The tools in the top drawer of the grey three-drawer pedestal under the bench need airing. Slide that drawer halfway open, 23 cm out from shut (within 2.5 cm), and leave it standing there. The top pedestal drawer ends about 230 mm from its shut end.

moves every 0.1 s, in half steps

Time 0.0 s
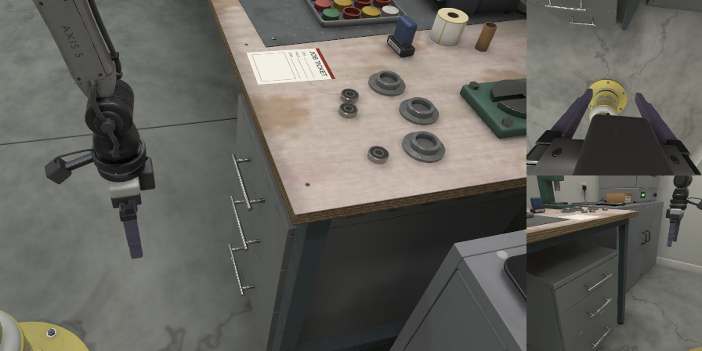C546 R463661363500600500524500403080e441529360

R500500500500500500460
R503508505499494498460
R507522514497486495460
R513530527496478491466
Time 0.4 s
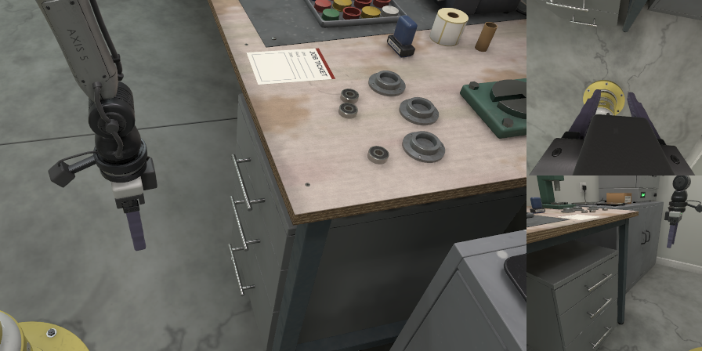C546 R463663364502600499529499404050e442531362

R522532541492472488500
R526530550492468488500
R527528551493466486500
R528526553493466486500
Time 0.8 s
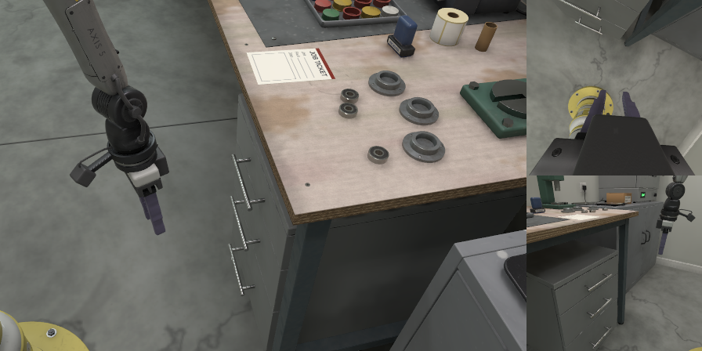C546 R469671376513599495553489416030e439539371

R527524556492466488500
R529522555492466488500
R529522555493466486500
R529520555493466486500
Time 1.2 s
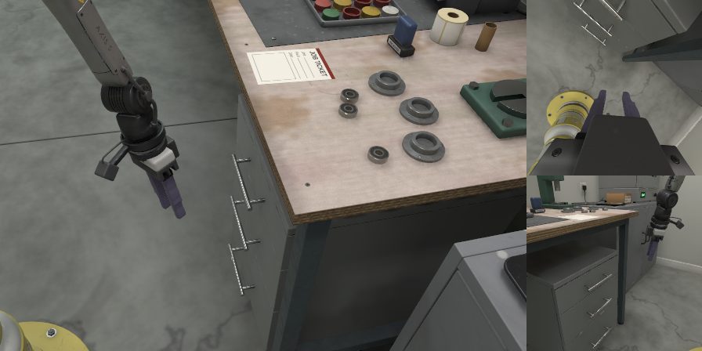C546 R476676388524597493571478433030e434548379

R530520557494466487500
R529522555494466487500
R530522557493466486500
R530522557493466486500
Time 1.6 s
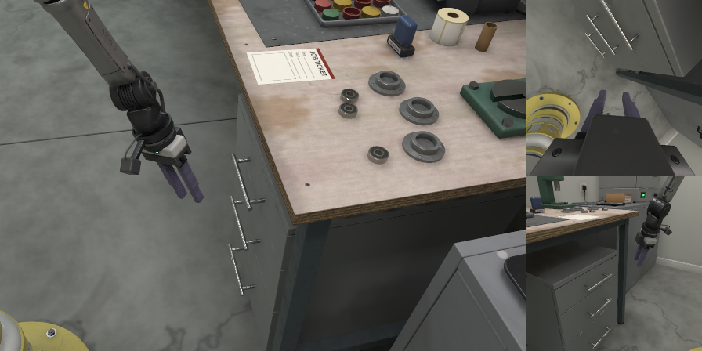C546 R481680399534594495582468452030e430557385

R530520557494466487500
R529522555492466488500
R531522556493466486500
R531522556493466486500
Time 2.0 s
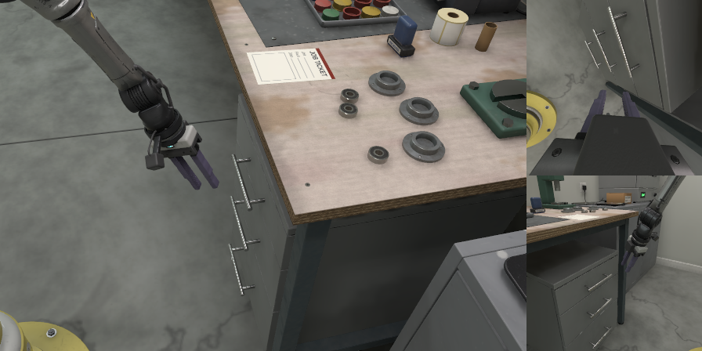C546 R489686412544590501588457479030e428567389

R531522556494466487500
R531524556494468487500
R530526554493468486500
R530526548494468487500
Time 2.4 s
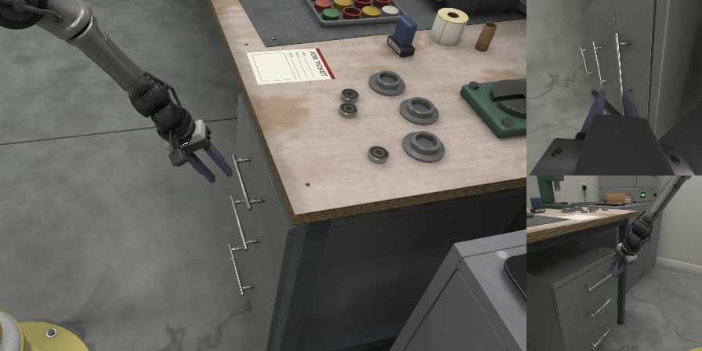C546 R495691423551586507586449500030e428578393

R529526542495470489500
R525524530495476489500
R518520520497482493500
R512512512498488496500
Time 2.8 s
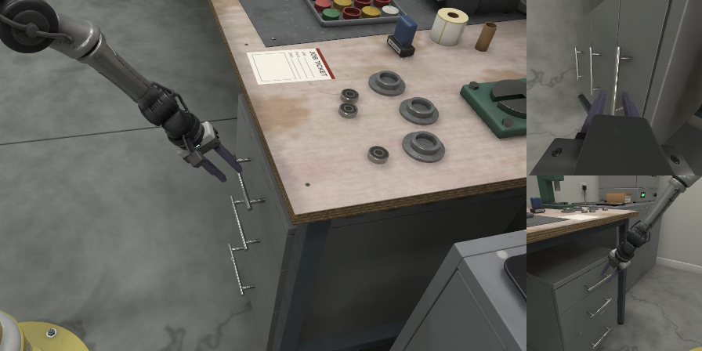C546 R501696430555582514580443519030e429587394

R506506504499496498500
hold
hold
R502502499
R510512502
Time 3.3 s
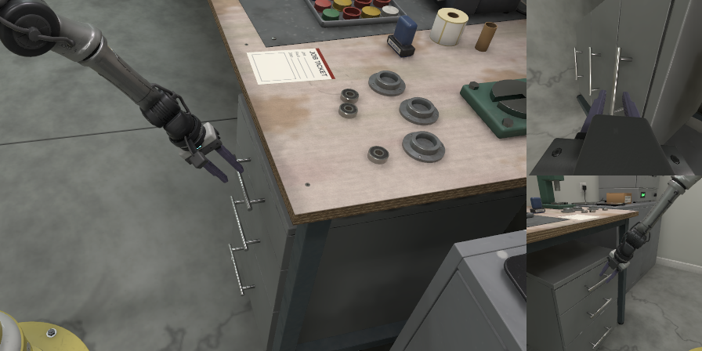C546 R501697430555582514580443520030e429589394

R519524507
R521534507
R524536508
R520530506
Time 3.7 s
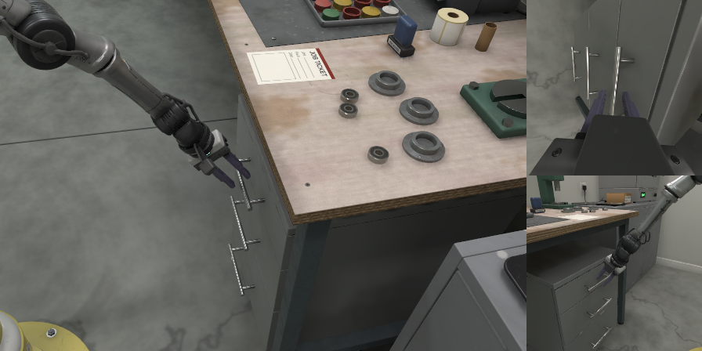C546 R505702432555582514580443520030e433596396

R513520505
R505510502
hold
hold
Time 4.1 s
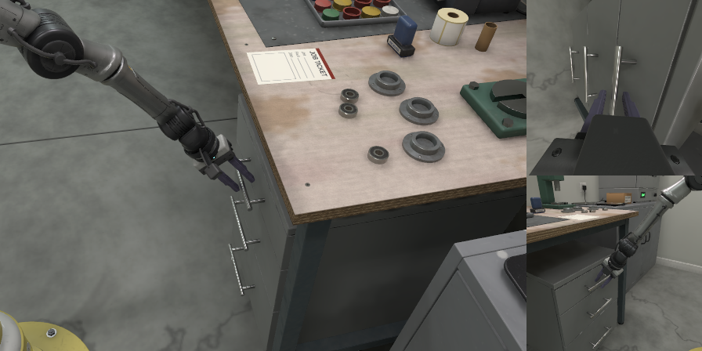C546 R508706432555582514580443520030e435599397

R500500500502500499470
hold
hold
hold
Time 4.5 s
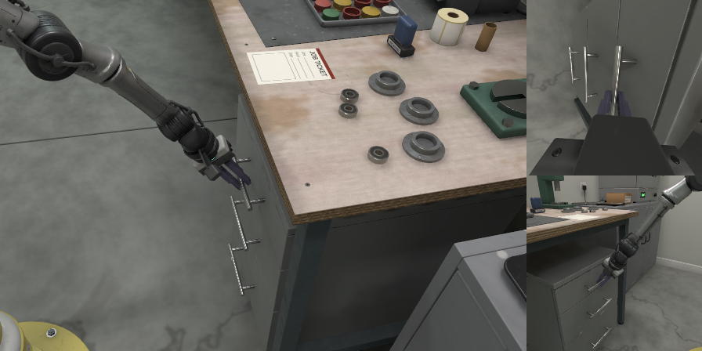C546 R508706432556582514579442520012e434599396

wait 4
R497500499
R490500498
R477500493
R460500490
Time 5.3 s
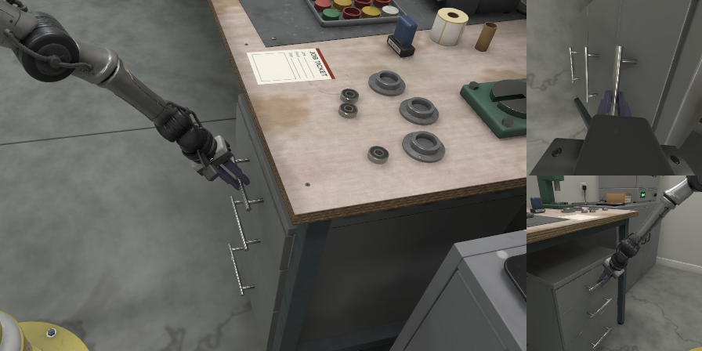C546 R507706432556581515579442520012e433600396

R439500485
R423500479
R419500479
R419500479
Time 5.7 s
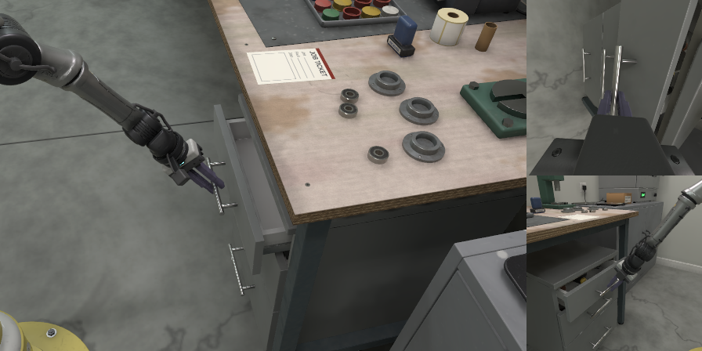C546 R491706428556581515579442520012e422598391

R414500479
R414500479
R439500485
R475500494
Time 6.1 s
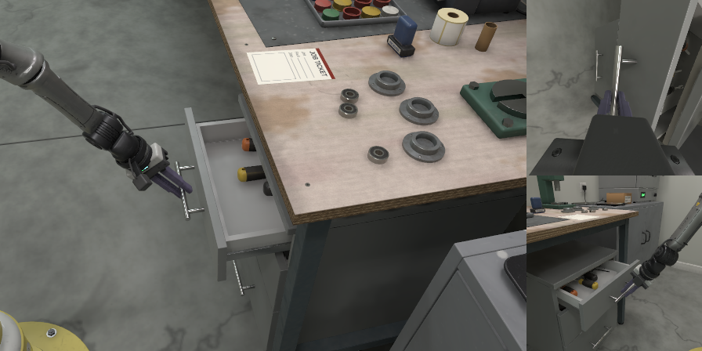C546 R475706424556582515579442520012e410595387

hold
hold
R488500497e505486511
R472500493e504476518
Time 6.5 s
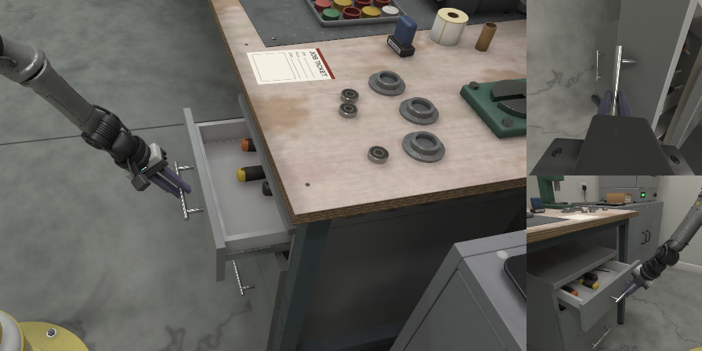C546 R474706424556582515579442520012e411593388

R445500487e494468520
R424500481e487464524
R417500480e483464528
R424500481e483472528
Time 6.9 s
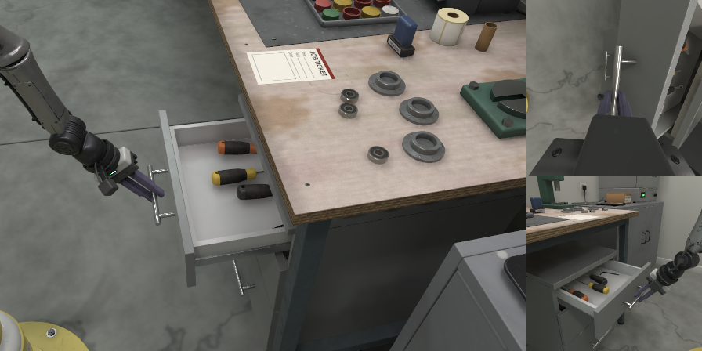C546 R459706420556581515579442520012e408587393

R442500486e487480524
R460500490e492488520
R480500496
hold
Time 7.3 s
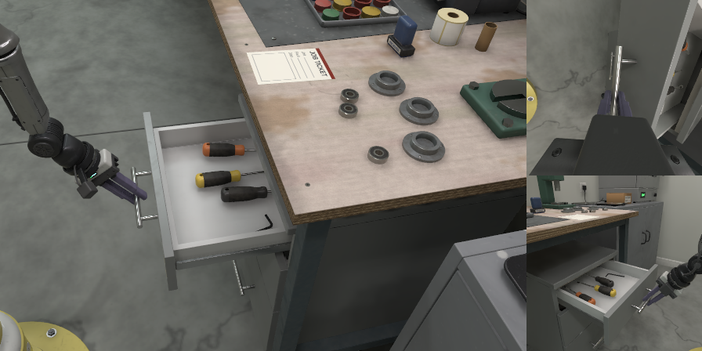C546 R452706418556581515579442520012e406584396

hold
R498500501498500501518
hold
hold
hold
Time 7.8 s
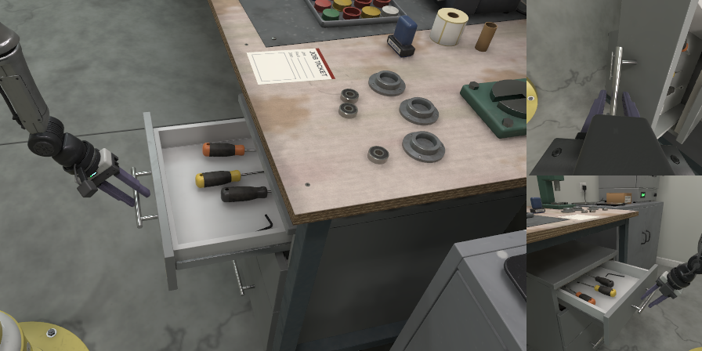C546 R452706418556582514579442520030e406584396

R497496499
R487480495e497476508
R474460492500500500540e494454516
R464438491500500500540e493432521
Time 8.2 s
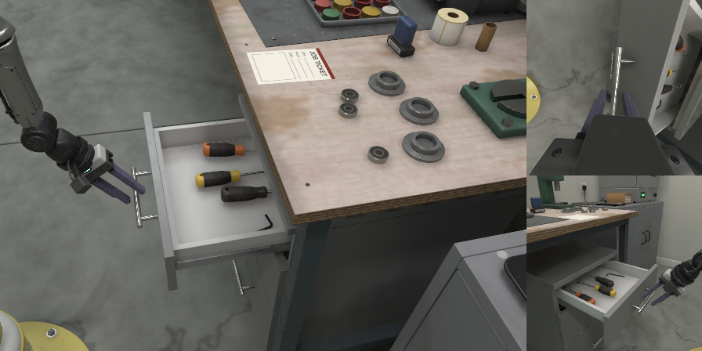C546 R450703418556582514579443520030e406578398

R460422490500500500540e489416523
R462416490500500500530e487410524
R467416491e488412521
R477430493e487428511
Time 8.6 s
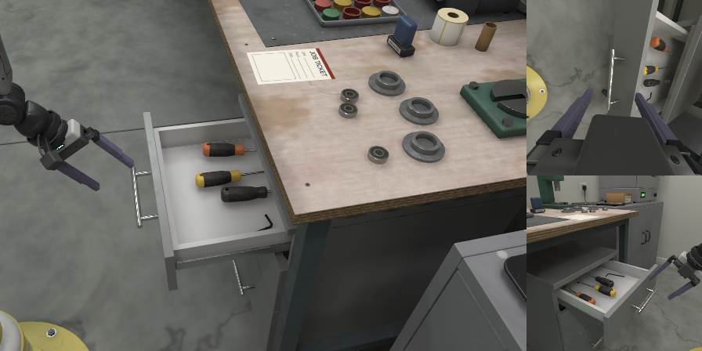C546 R440684416556582515579442520080e403559403

R485448496
R493472499
R497492499
hold
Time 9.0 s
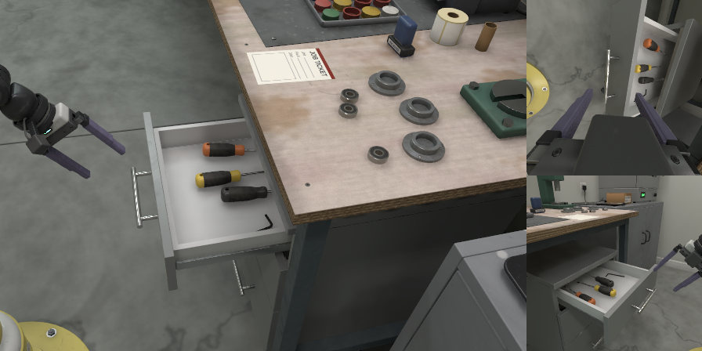C546 R438676415556582514579442520080e401552402

hold
hold
hold
hold
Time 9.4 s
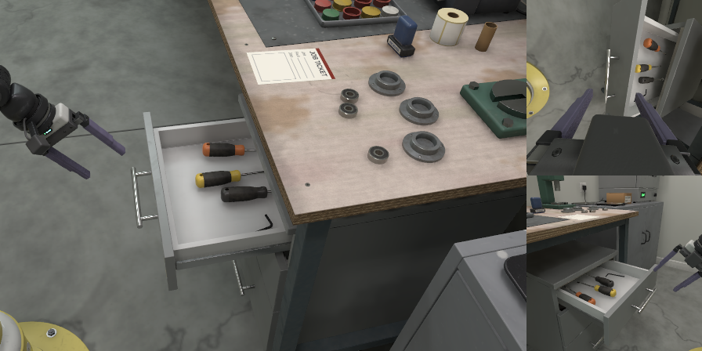C546 R438677415556582514579442520080e401552402

hold
hold
hold
hold
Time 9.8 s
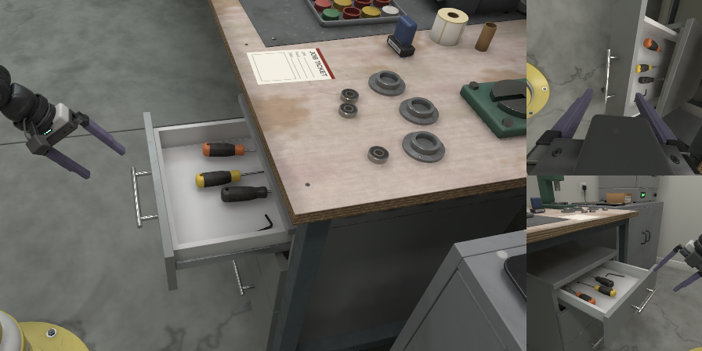C546 R438677415556582514579442520080e401552402

done
